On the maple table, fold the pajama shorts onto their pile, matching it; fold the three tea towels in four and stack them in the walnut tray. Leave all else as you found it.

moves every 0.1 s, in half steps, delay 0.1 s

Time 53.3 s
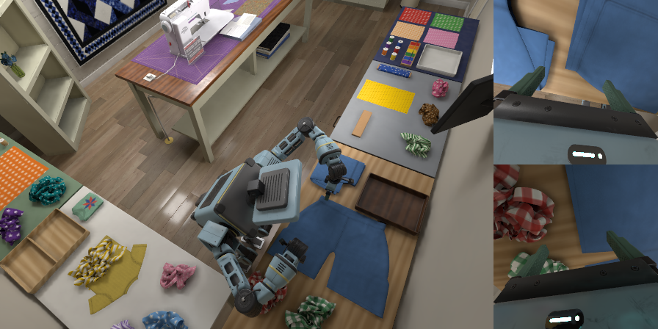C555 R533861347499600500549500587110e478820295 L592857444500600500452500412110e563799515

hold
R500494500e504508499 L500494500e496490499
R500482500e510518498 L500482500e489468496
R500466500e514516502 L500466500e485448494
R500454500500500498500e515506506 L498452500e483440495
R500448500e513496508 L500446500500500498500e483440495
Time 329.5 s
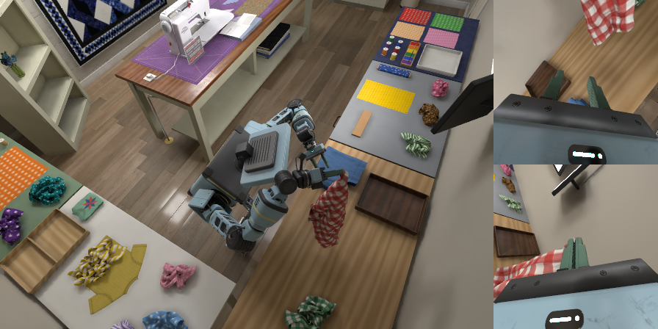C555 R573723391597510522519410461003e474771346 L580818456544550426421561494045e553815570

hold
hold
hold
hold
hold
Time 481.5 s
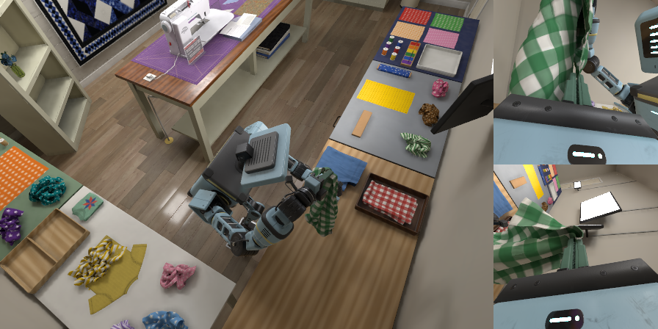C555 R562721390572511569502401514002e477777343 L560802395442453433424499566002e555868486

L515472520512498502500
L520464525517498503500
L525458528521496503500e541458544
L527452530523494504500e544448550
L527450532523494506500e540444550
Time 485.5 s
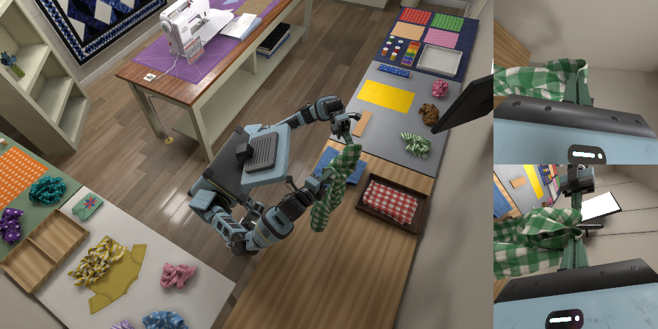C555 R562721390572511569502401514002e477777343 L587723419519509402484402488002e566778521

hold
hold
hold
hold
R500500500500500500510
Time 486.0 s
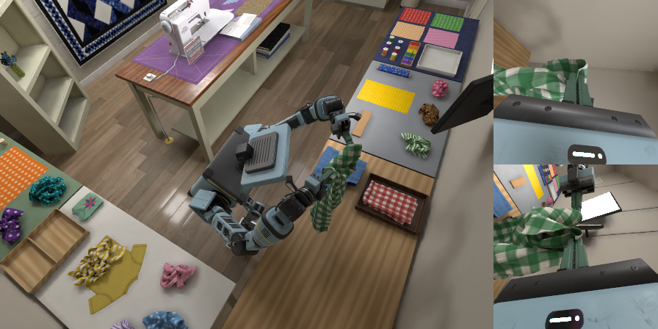C555 R562721390572511569502401514002e477777343 L587723419519509402484402488002e566778521

R500500500500500500505
R500500500500500500508
hold
hold
hold
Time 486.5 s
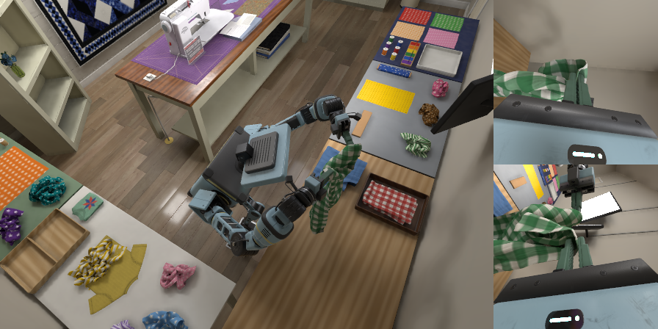C555 R562721390572511569502401514014e477777343 L587723419519509402484402488002e566778521

R500500500500500500513
hold
hold
hold
R500500500500500500511
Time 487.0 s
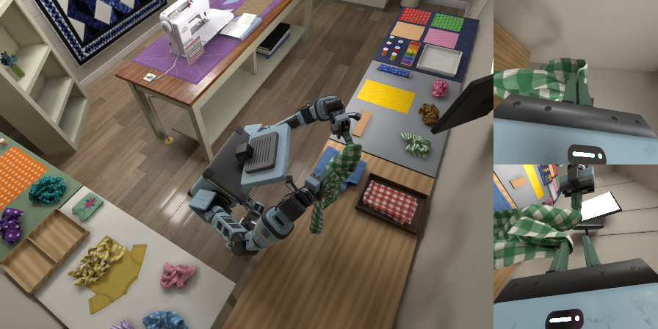C555 R562721390572511569502401514027e477777343 L587723419519509402484402488002e566778521

hold
R500500500500500500507
hold
R498500500500500500503
R495498497
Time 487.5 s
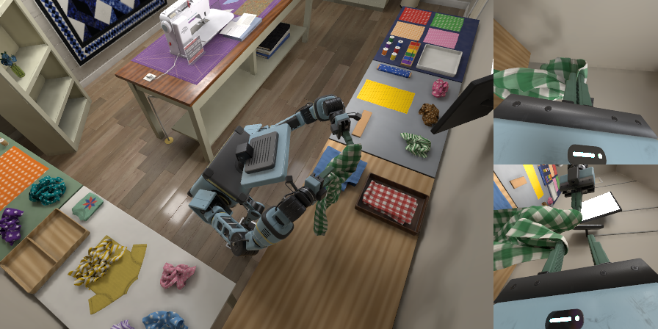C555 R562721390572511569502401514048e477777343 L587723419519509402484402488002e566778521

R491498491500500500503
R483496484
R476496479
R472496474
R471496472500500500503
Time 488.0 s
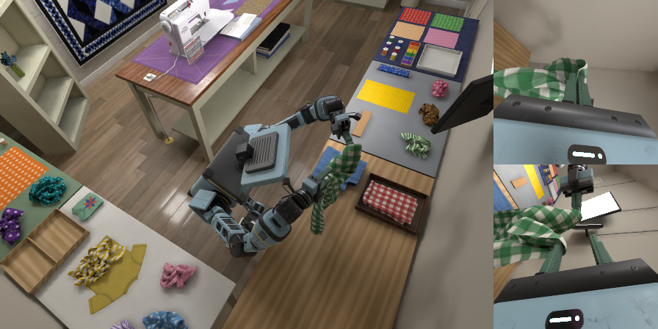C555 R559720387572511569502401514051e475777341 L587723419519509402484402488002e566778521

R471496472
R474496474
R478498477
R483498482
R490504487502500500500
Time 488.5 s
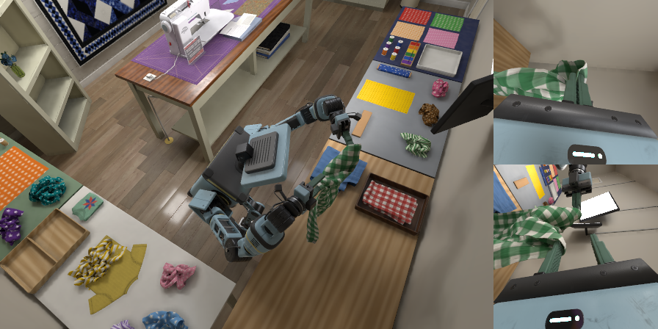C555 R552719380572511569502401514054e471778337 L587723419519509402484402488002e566778521

R494508491502500502500 L500500498
R496518490505500505500 L497498496500500502500
R495526493507502507500 L497498496
R496536490510502511500 L497498494
R495540493512502512503 L497498494
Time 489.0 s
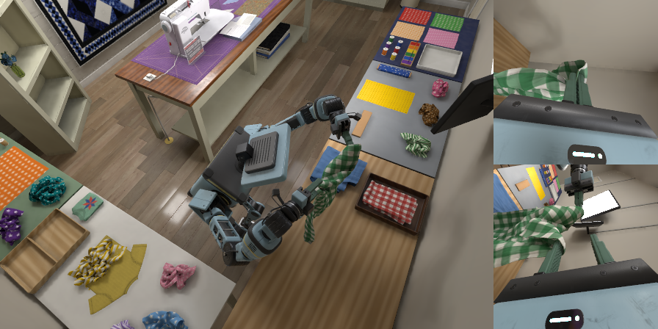C555 R549723377572510569506401509054e467783333 L587723419519509402485402488002e566777521

R497550492514502514500 L497498492498498502500
R497556492515504516500 L497498492
R497562492517504518500e471540472 L494496491
R495566493519504519500e467538473 L494496491500498502500
R497574492520504521500e463542473 L494496489
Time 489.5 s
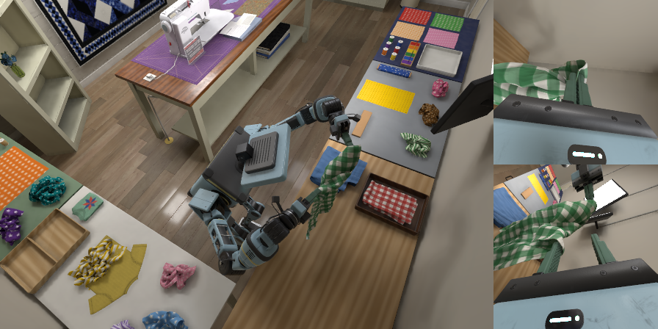C555 R549738374573511568520402494057e460794325 L586722417520509402486402488002e565776519

R497576494522504521500 L496496488500498502500
R497580494522504521500 L496494488500498502500
R499584494524506523500 L494496489500498502500
R497586494524506525500 L492496489500498502500
R497588494524504525500 L494496489
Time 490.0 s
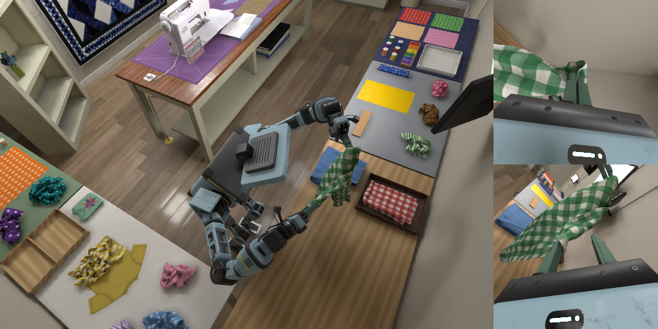C555 R548757373574511567536410475057e452804321 L584721414522510403488402488002e564774517

R497590494526504524500e460536488 L496494486500498502500
R499592494526506526500 L496494486498498502500
R497590494526506526500 L494494487498498502500
R497590496526506524500 L492496487500498502500
R499590496526506524500 L494496487500498502500
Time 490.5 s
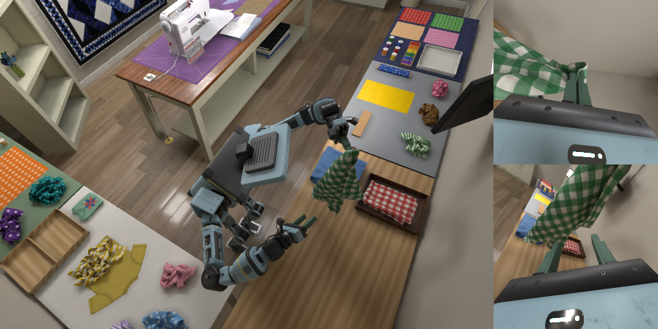C555 R547782371574512566553430453057e442814318 L583720410523510403490401488002e563772515

R499588496526506524500 L494494487500498502500
R499586496524506523500 L494494489498498502500
R497584496524506523500e474520500 L494496489498498502500
R499582496524506523500 L494496489500498502500
R499578496524506521500 L494496489500498502500
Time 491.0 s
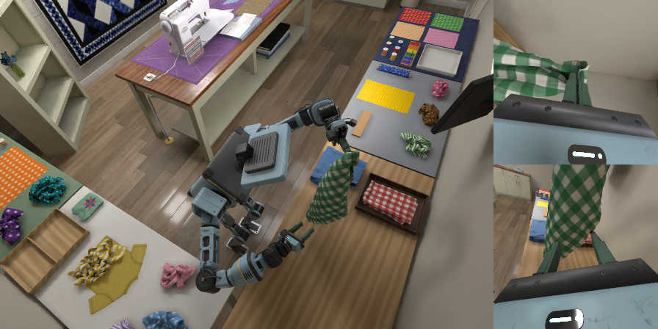C555 R547805370576513564562457435057e433822317 L581719407525510404492401488002e562770512

R499572496521504519500 L494496489500498502500
R499568496519504519500 L496496490500498502500
R500564498519504517500 L497496492
R500558500519504515500 L497496492498498502500
R500550498514504514500 L497496492
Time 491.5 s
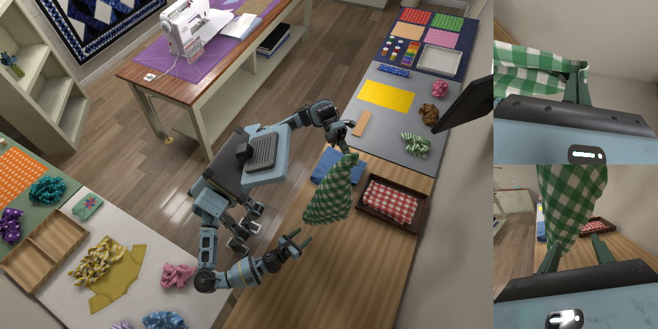C555 R547825369576513563565482426057e430829318 L580718404526511404493401487002e561768509

R500544498512504512500 L497498492
R500538498511504508500 L497498494
R500530498509502507500 L497498496500498500500
R500520500505500505500
R500512500503500504500 Le503504493
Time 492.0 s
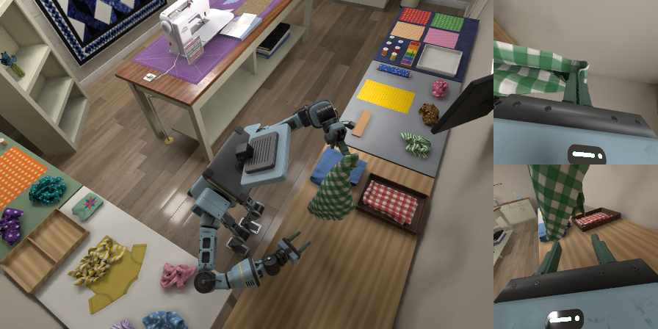C555 R546837369577514563563498423057e428833319 L579717402528510404494401488002e560767508

L500500500
hold
hold
hold
hold
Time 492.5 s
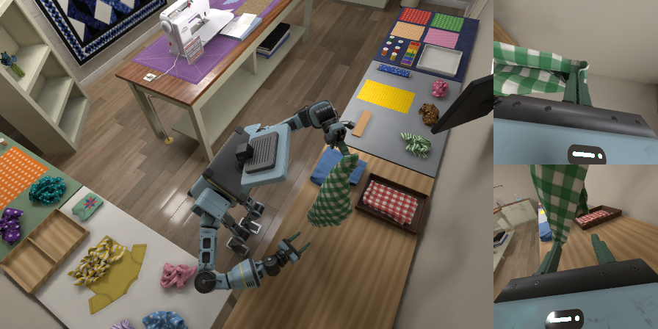C555 R546838369577514563563500423057e428834319 L579717402528510404494401488002e560768507

hold
hold
hold
hold
hold
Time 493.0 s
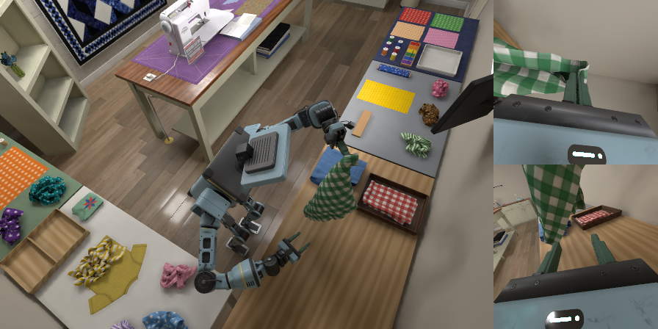C555 R546838369577514563563500423057e428834319 L579717402528510404494401488002e560768507

hold
hold
hold
hold
hold
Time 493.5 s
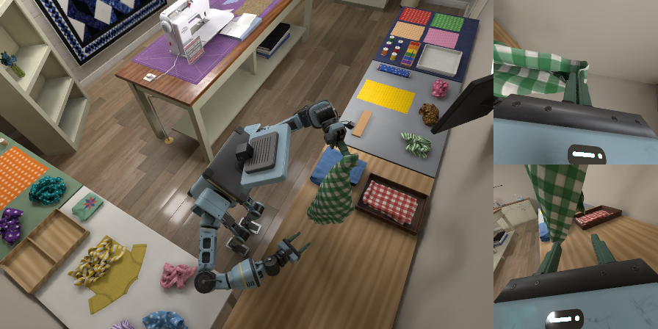C555 R546838369577514563563500423057e428833319 L579717402528510404494401488002e560768507

hold
hold
hold
hold
hold
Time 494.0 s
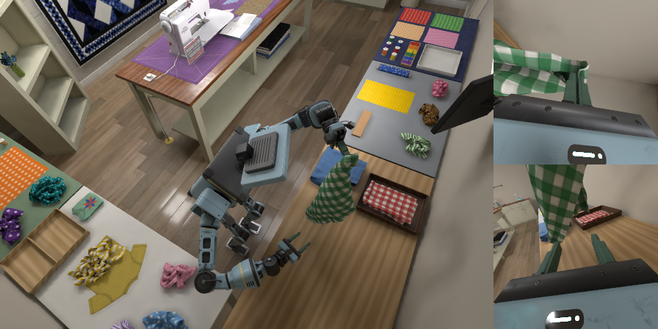C555 R546838369577514563563500423057e428833319 L579717402528510404494401488002e560768507

hold
hold
hold
hold
hold
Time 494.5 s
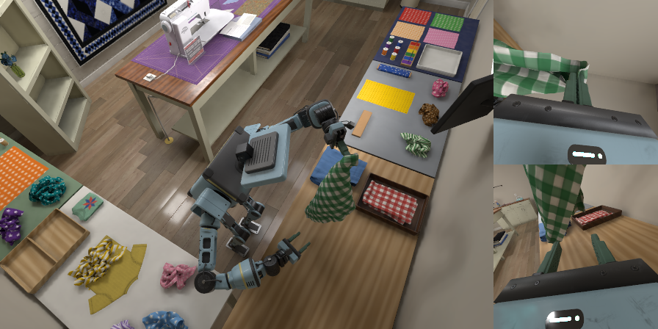C555 R546838369577514563563500423057e428833319 L579717402528510404494401488002e560768507

hold
hold
hold
hold
hold
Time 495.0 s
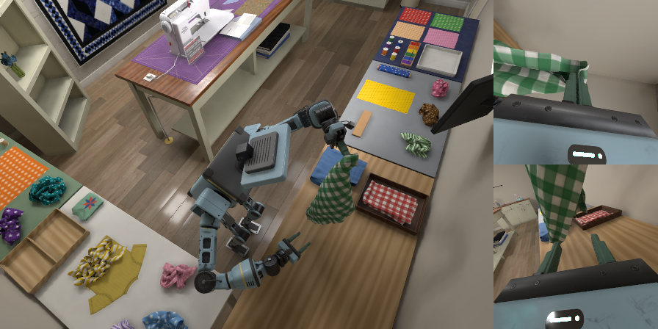C555 R546838369577514563563500423057e428834319 L579717402528510404494401488002e560768507

hold
hold
hold
hold
hold
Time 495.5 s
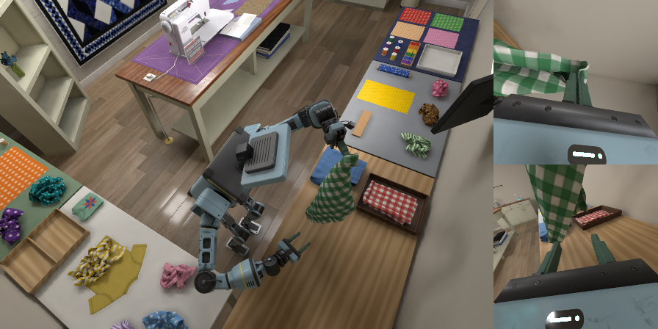C555 R546838369577514563563500423057e428833319 L579717402528510404494401488002e560768507

hold
hold
hold
hold
hold
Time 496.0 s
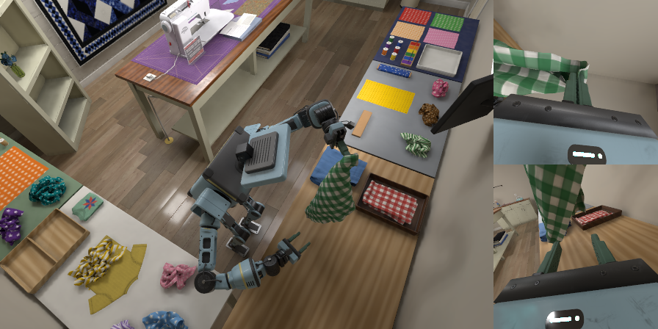C555 R546838369577514563563500423057e428833319 L579717402528510404494401488002e560768507

hold
hold
hold
hold
hold
